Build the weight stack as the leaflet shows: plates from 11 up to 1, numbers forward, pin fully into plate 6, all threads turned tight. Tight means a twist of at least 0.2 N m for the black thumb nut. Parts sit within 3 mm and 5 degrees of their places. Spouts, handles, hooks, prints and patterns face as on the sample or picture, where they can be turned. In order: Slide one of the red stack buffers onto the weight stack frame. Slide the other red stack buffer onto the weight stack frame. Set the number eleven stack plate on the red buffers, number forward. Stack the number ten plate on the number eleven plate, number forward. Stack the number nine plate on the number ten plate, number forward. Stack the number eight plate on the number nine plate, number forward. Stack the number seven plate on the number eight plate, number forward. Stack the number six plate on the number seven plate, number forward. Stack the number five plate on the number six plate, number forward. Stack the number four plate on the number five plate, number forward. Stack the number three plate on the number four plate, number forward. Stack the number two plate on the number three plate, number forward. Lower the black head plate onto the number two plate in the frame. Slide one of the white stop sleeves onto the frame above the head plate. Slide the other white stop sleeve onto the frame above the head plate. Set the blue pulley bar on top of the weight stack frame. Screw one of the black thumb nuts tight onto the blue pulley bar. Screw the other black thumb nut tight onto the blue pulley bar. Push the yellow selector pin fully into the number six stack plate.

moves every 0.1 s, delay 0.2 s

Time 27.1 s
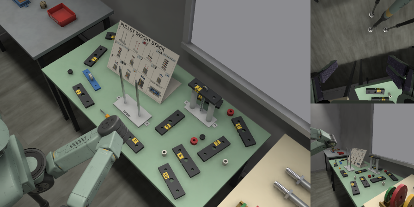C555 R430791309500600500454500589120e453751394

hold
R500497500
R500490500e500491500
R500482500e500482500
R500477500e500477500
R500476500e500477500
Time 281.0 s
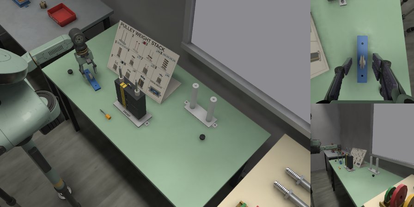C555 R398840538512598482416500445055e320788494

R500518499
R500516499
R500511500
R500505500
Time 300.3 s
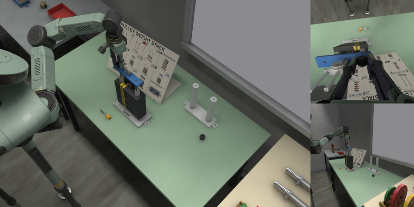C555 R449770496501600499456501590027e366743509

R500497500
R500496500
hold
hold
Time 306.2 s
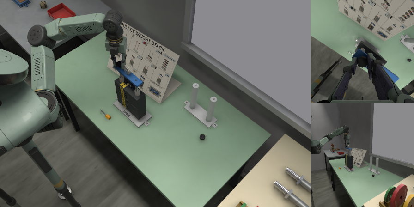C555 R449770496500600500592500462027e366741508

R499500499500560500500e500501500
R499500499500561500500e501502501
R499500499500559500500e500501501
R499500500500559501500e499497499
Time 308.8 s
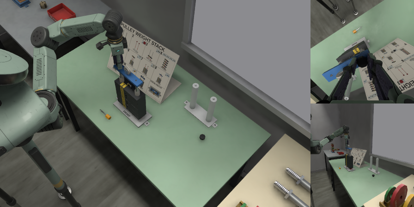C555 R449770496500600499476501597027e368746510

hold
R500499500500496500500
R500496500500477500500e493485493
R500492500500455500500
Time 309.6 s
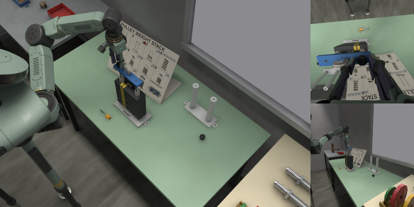C555 R449767496500600500423500564037e364734504

R498500502500442500500e497498498
R500500501500442500500e500501501
R500500500500442500500e501503502
R500500500500442500500e500500500
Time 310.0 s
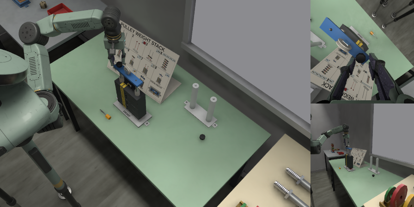C555 R448766497500600500401500485037e362732502

R500500500500441500500e499498499
R500500500500441500500e500499500
R500500500500442500500e500500500
R500500500500442500500e501501500
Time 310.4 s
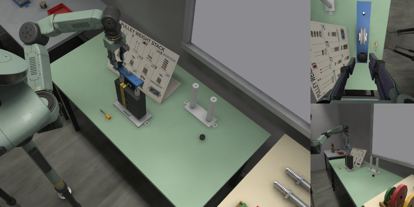C555 R448766497500600500446500416037e362732502

R500500500500441500500e501500500
R500500499500442500500e501501501
R500500500500442500500e500501501
R500500500500442500500e499497498
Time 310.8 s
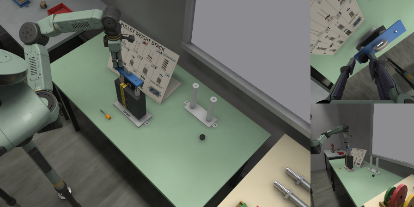C555 R448766497500600500537500407037e362732502

R500500500500440500500e500499499
R500500500500440500500e502503502
R501500499500441500500e502503502
R502501498500442500500e501497499
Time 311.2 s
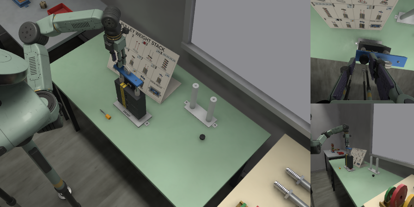C555 R448766497500600500590500457037e362732503

R502504497500441500500e501500500
R502507498500440500500e501506504
R501510499499441500500e498500499
R500509500500444500500e494487491
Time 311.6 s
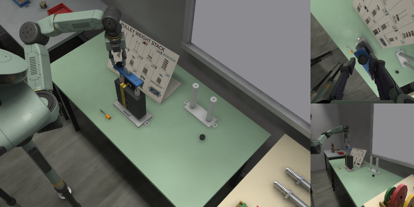C555 R449767496500600500593500538037e363733503

R499505500500465500500
hold
hold
R501500500500500500500
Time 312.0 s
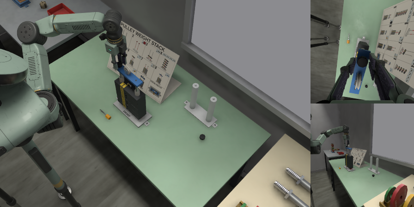C555 R449770496500600500552500585037e361729500

hold
hold
R500500500500500500463
hold
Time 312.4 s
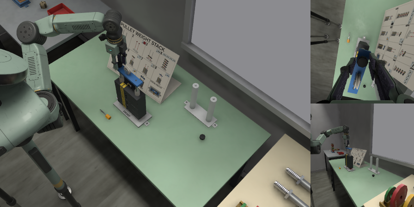C555 R449770496500600500552500586037e361729500

hold
hold
hold
hold
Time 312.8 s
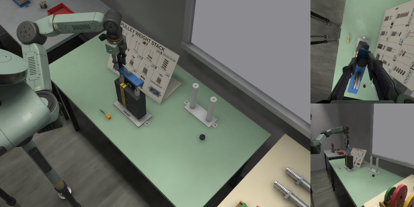C555 R449770496500600500552500586028e361729500

hold
hold
R500500500500504500500
R500500500500524500500
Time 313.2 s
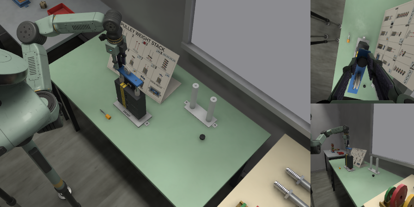C555 R449770496500600500552500586028e361729500

R500500500500545500500
R500500500500556500500
R500500500500558500500e511530517
R500500500500559500500e509524513
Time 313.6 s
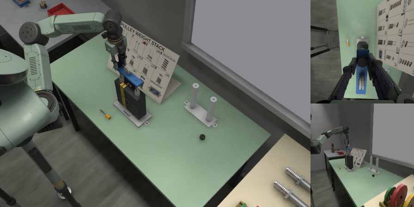C555 R449770496500600500583500556027e363736505

R500500500500559500500e505512506
R500500500500558500500e500500500
R500500500500559500500e498497499
R500500500500559500500e499499500
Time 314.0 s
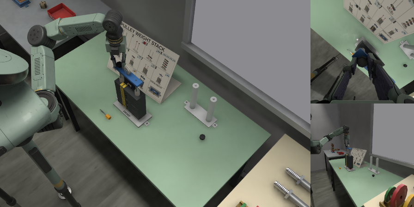C555 R449770496500600500597500476027e366742508

R500500500500558500500e499500500
R500500500500560500500e500501500
R500500500500560500500e501503501
R500500500500559500500e499500500
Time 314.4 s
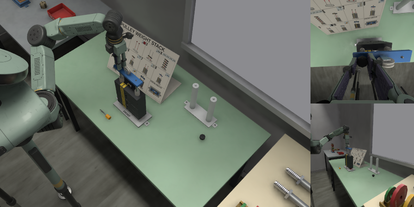C555 R449770496500600500546500411027e366741508

R500500500500558500500e498497499
R500500500500558500500e499500500
R500500500500559500500e499500500
R500500500500559500500e500501500
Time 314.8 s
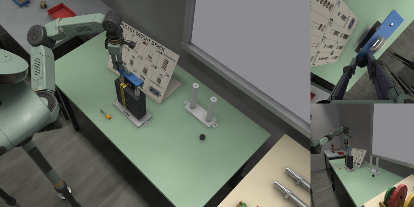C555 R449770496500600500464500407027e366741508

R499500500500559500500e500503501
R499500500500559500500e499501500
R499500500500559500500e498498499
R499500500500559500500e500502501
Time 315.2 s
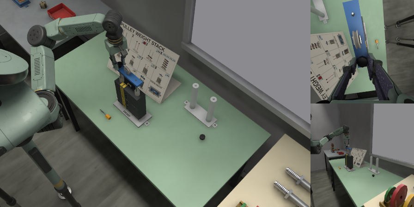C555 R449770496500600500406500466027e366742508

R499500500500560500500e500502501
R499500500500559500500e499500500
R499500500500559500500e500500500
R499500500500559500500e499499499
